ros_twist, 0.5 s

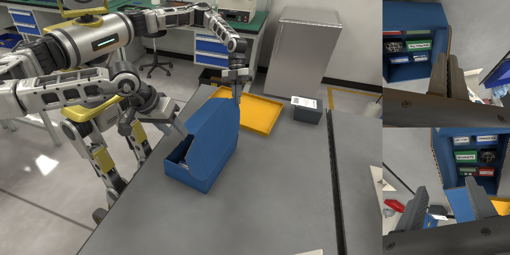R 507 -149 281, 31 41 -86, -94 -1 -35, 50. L 543 211 196, 31 -47 -83, 94 2 34, 2. Base. Camera 806 -545 702, -41 66 -64, 85 53 1

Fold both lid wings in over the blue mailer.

right_twist: {linear: {x: 0.040, y: -0.069, z: -0.055}, angular: {x: 0.10, y: 0.02, z: 0.05}}
right_gripper: {position: 0.050}
left_twist: {linear: {x: 0.000, y: 0.000, z: 0.000}, angular: {x: 0.00, y: 0.00, z: 0.00}}
left_gripper: {position: 0.000}
cmd_vel: {linear: {x: 0.000, y: 0.000}, angular: {z: 0.000}}
